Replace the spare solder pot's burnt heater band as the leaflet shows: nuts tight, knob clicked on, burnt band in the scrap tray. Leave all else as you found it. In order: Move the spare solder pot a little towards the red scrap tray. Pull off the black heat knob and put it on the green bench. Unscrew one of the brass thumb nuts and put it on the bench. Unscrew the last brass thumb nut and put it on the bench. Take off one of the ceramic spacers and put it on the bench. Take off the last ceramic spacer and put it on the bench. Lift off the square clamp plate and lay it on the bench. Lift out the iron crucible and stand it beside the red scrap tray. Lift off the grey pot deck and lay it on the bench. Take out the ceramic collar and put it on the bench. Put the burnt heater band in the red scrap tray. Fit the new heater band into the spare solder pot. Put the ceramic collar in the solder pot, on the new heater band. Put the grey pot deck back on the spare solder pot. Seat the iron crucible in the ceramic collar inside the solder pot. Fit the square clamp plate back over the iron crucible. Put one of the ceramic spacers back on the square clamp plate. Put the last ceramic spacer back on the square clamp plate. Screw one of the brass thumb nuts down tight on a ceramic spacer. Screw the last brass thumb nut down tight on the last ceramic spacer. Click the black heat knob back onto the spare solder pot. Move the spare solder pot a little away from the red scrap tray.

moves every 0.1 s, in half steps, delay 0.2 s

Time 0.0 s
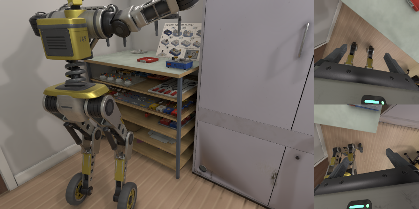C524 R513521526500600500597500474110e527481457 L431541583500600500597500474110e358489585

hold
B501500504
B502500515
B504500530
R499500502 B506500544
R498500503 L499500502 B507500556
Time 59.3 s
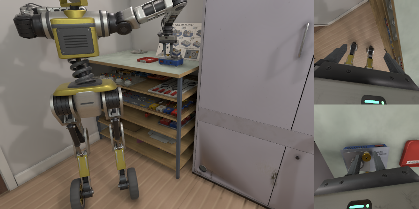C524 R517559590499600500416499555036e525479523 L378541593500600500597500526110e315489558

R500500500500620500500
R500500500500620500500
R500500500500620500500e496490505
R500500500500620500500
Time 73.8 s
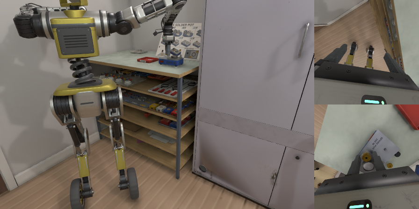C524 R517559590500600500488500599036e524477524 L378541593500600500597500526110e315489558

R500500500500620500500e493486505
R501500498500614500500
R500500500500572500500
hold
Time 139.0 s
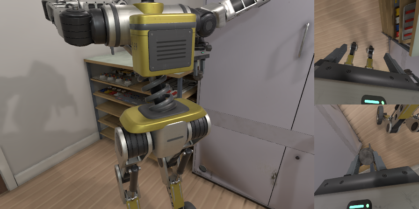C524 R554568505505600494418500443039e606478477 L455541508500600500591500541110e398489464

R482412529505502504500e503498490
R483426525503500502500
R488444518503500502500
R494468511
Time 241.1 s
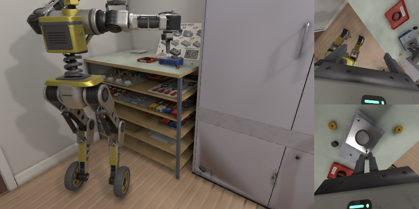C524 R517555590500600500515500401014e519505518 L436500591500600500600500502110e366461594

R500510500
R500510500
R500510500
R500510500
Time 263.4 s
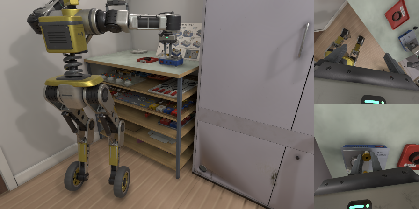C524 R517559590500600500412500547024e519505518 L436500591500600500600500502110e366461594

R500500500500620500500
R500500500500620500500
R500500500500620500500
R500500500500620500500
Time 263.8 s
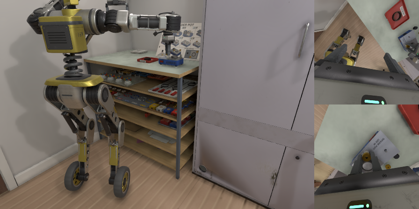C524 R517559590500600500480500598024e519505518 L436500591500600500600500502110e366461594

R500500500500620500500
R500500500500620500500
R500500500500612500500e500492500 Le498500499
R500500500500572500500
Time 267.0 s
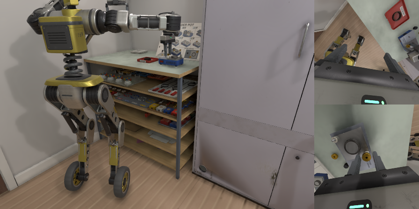C524 R517559590500600500445500416036e519505518 L436500591500600500600500502110e366461594

R500500500500380500500
R500500500500380500500
R500500500500378500500
R500500500500378500500
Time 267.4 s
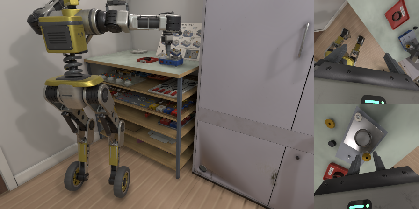C524 R517559590500600500530500405036e519505518 L436500591500600500600500502110e366461594

R500500500500380500500
R500500500500388500500
R500500500500428500500
R500500500500472500500
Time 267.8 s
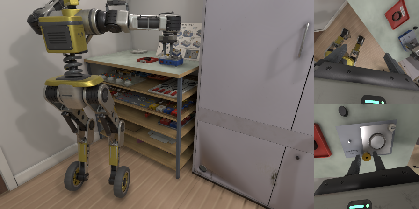C524 R517559590500600500593500462036e519506518 L436500591500600500600500502110e366461594

hold
hold
R500500500500500500464
hold
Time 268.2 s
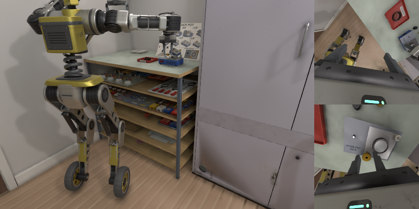C524 R517559590500600500599500484036e519506518 L436500591500600500600500502110e366461594

hold
hold
R500500500500508500500
R500500500500550500500
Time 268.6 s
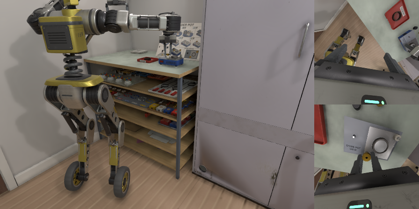C524 R517559590500600500599500484024e519506518 L436500591500600500600500502110e366461594

R500500500500594500500
R500500500500616500500
R500500500500620500500
R500500500500622500500
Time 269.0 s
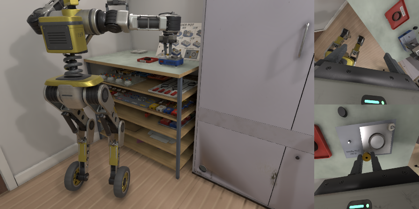C524 R517559590500600500582500442024e519506518 L436500591500600500600500502110e366461594

R500500500500622500500
R500500500500622500500
R500500500500622500500
R500500500500620500500
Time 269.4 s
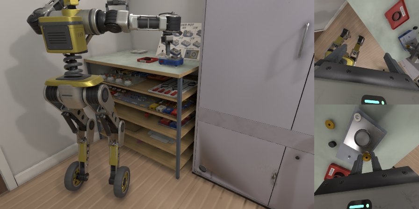C524 R517559590500600500518500402024e519506518 L436500591500600500600500502110e366461594

R500500500500620500500
R500500500500622500500
R500500500500622500500
R500500500500620500500
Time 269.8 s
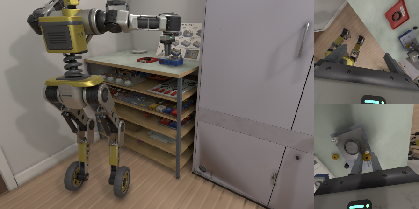C524 R517559590500600500427500432024e519506518 L436500591500600500600500502110e366461594

R500500500500620500500
R500500500500622500500
R500500500500622500500
R500500500500622500500
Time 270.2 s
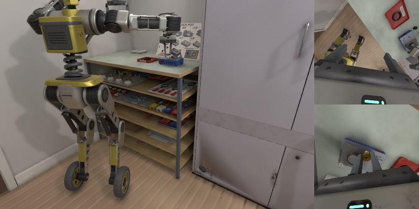C524 R517559590500600500401500513024e519506518 L436500591500600500600500502110e366461594

R500500500500622500500
R500500500500620500500
R500500500500620500500
R500500500500622500500
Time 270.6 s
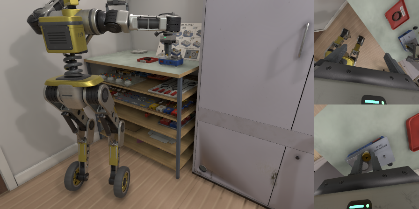C524 R517559590500600500448500585024e519506518 L436500591500600500600500502110e366461594

R500500500500622500500
R500500500500620500500
R500500500500620500500
R500500500500622500500
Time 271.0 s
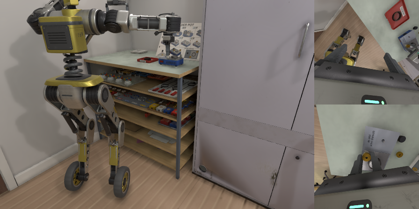C524 R517559590500600500523500597024e519507518 L436500591500600500600500502110e366461594

R500500500500614500500e503492500
R500500500500572500500
R500500500500528500500
hold
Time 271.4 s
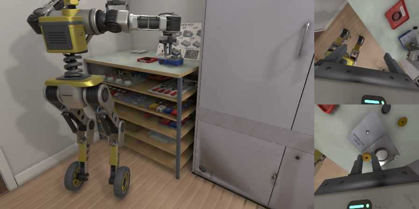C524 R517559590500600500592500540024e519506518 L436500591500600500600500502110e366460594

hold
R500500500500500500512
hold
hold
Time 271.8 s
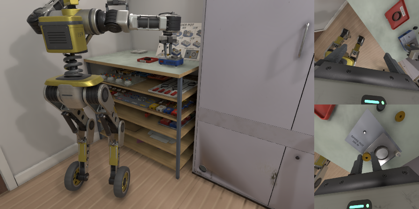C524 R517559590500600500594500535024e519506518 L436500591500600500600500502110e366460594

hold
R500500500500492500500
R500500500500450500500
R500500500500406500500
R500500500500384500500
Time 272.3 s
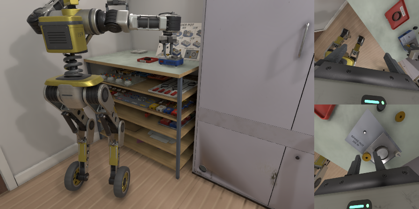C524 R517559590500600500593500537036e519506518 L436500591500600500600500502110e366460594

R500500500500378500500
R500500500500378500500
R500500500500380500500
R500500500500380500500
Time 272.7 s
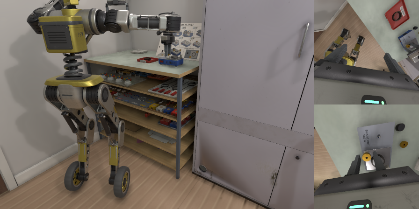C524 R517559590500600500551500586036e519506518 L436500591500600500600500502110e366460594

R500500500500378500500
R500500500500378500500
R500500500500378500500
R500500500500380500500
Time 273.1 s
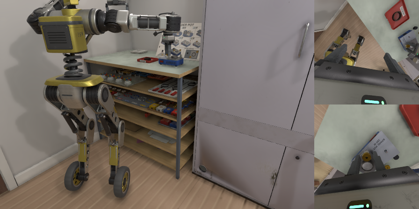C524 R517559590500600500456500590036e519506518 L436500591500600500600500502110e366460594

R500500500502380501500
R500500500502378501500
R502500501500378500500
R500500500500380500500
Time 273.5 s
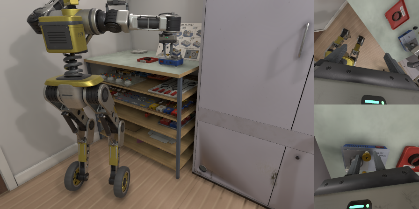C524 R517559590500600500406500533036e519506518 L436500591500600500600500502110e366460594

R500502500500380500500
R500500500500378500500
R500500500500378500500
R500500500500378500500
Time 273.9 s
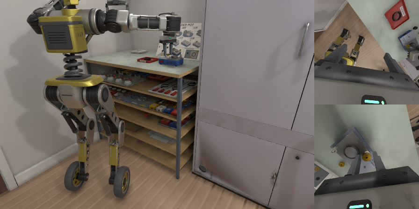C524 R517559590500600500421500439036e519506518 L436500591500600500600500502110e366460594

R500500500500380500500
R500500500500380500500
R500500500500378500500
R500500500500378500500
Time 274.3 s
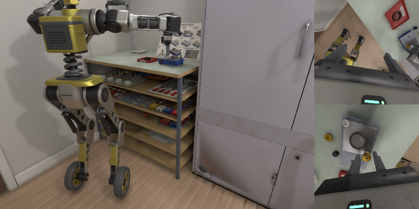C524 R517559590500600500498500400036e519506518 L436500591500600500600500502110e366460594

R500500500500380500500
R500500500500380500500
R500500500500386500500
R500500500500428500500
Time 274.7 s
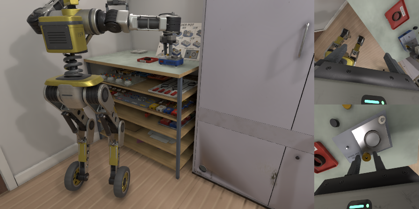C524 R517559590500600500576500435036e519506518 L436500591500600500600500502110e366460594

R500500500500472500500
hold
hold
R500500500500502500464
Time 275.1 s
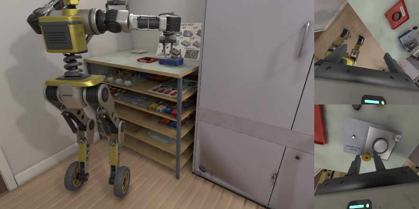C524 R517559590500600500599500484036e519506518 L436500591500600500600500502110e366460594

hold
hold
hold
R500500500500508500500
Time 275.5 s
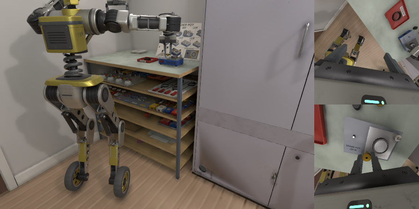C524 R517559590500600500599500484025e519506518 L436500591500600500600500502110e366460594

R500500500500548500500
R500500500500594500500
R500500500500616500500
R500500500500620500500
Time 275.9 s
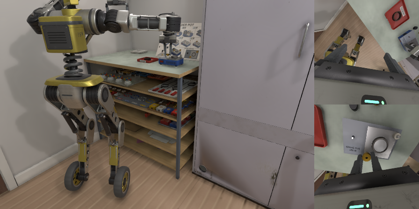C524 R517559590500600500595500470024e519506518 L436500591500600500600500502110e366460594

R500500500500622500500
R500500500500622500500
R500500500500622500500
R500500500500620500500
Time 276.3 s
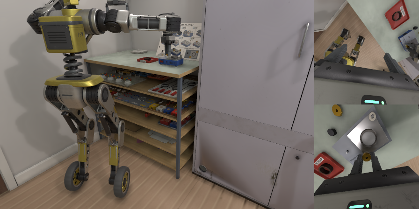C524 R517559590500600500539500408024e519507518 L436500591500600500600500502110e366460594

R500500500500620500500
R500500500500622500500
R500500500500622500500
R500500500500622500500
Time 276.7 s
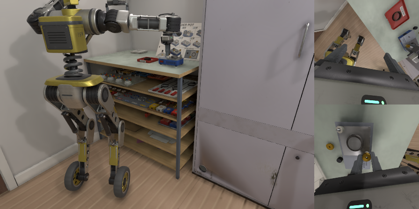C524 R517559590500600500464500407024e519507518 L436500591500600500600500502110e366460594

R500500500500620500500
R500500500500620500500
R500500500500622500500
R500500500500622500500
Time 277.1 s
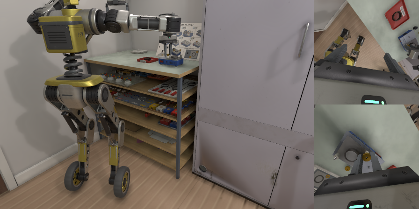C524 R517559590500600500402500480024e519507518 L436500591500600500600500502110e366460594

R500500500500622500500
R500500500500620500500
R500500500500620500500
R500500500500622500500
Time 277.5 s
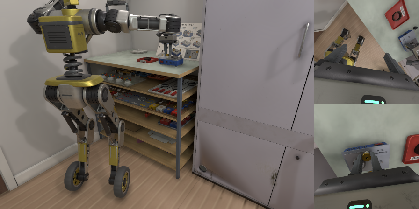C524 R517559590500600500423500563024e519507518 L436500591500600500600500502110e366460594

R500500500500622500500
R500500500500622500500
R500500500500620500500
R500500500500620500500
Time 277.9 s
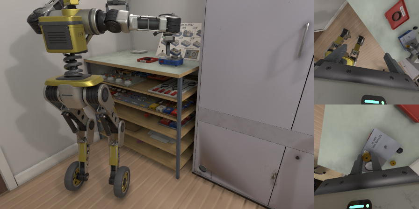C524 R517559590500600500500500600024e519507518 L436500591500600500600500502110e366460594

R500500500500622500500
R500500500500614500500
R500500500500572500500
R500500500500528500500
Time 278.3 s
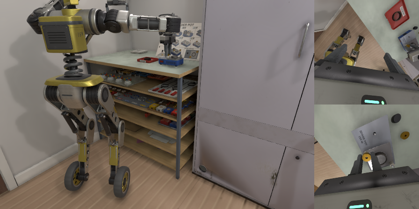C524 R517559590500600500578500563024e519507518 L436500591500600500600500502110e366460594

hold
hold
R500500500500500500512
hold
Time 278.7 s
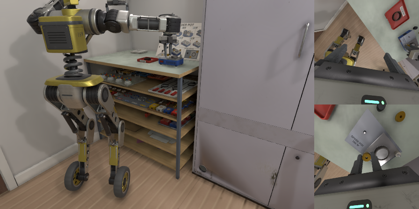C524 R517559590500600500594500535024e519507518 L436500591500600500600500502110e366460594

hold
hold
R500500500500490500500
R500500500500450500500
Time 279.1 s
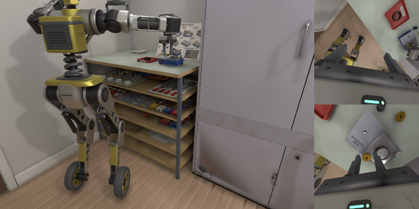C524 R517559590500600500594500535036e519508518 L436500591500600500600500502110e366460594

R500500500500406500500
R500500500500384500500
R500500500500380500500e502494501
R500500500500380500500
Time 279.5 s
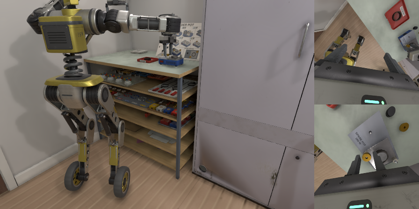C524 R517559590500600500576500565036e519508518 L436500591500600500600500502110e366460594

R502498501500378500500
R500500500500378500500
R500500500500380500500
R500500500500380500500
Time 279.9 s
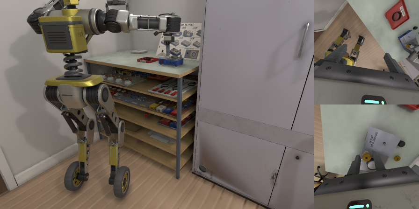C524 R517559590500600500509500600036e519507518 L436500591500600500600500502110e366460594

R500500500500378500500
R500500500502378501500
R500500500502380501500
R500500500500380500500
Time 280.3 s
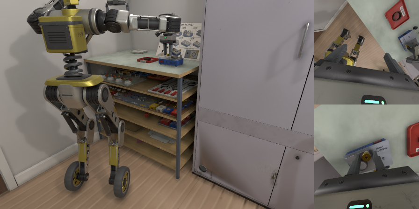C524 R517559590500600500421500562036e519507518 L436500591500600500600500502110e366460594

R500500500500378500500
R500500500500378500500
R500500500500380500500
R500500500500380500500
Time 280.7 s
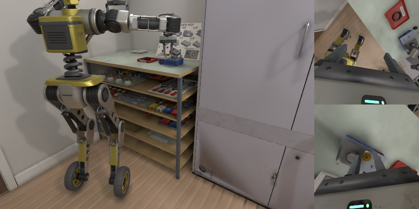C524 R517559590500600500402500478036e519507518 L436500591500600500600500502110e366460594

R500500500500378500500
R500500500502378501500
R500500500502380501500
R500500500500380500500
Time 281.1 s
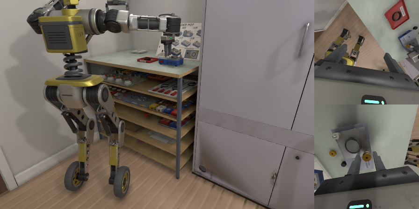C524 R517559590500600500446500416036e519507518 L436500591500600500600500502110e366460594

R500500500500378500500
R500500500500378500500
R500500500500380500500
R500500500500380500500
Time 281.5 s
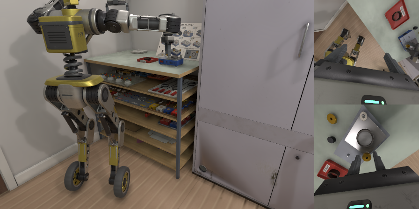C524 R517559590500600500531500405036e519507518 L436500591500600500600500502110e366460594

R500500500500386500500
R500500500500428500500
R500500500500472500500
hold
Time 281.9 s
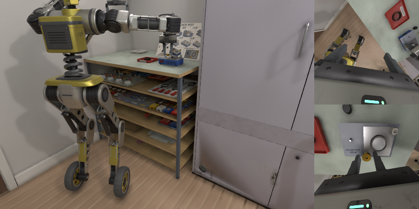C524 R517559590500600500596500472036e519507518 L436500591500600500600500502110e366460594

hold
R500500500500502500464
hold
hold
